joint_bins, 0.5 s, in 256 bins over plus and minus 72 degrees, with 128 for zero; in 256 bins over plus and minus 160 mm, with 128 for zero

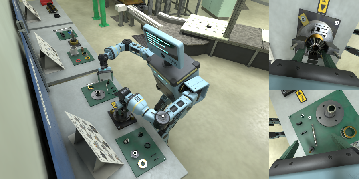R joints 96 81 -73 104 -71 71 -57, 462 -392 71, 13 45 -88, 96 -26 1, 110. L joints 108 16 -79 91 -97 97 -16, 500 26 85, 0 -3 -100, -100 0 0, 56. Torso joints 420. Base. Camera 900 770 1134, -40 -60 -69, -86 51 5

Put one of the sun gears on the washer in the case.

128 128 128 128 128 128 128 255 126 128 127 128 126 126 128 116 128 128 128 128
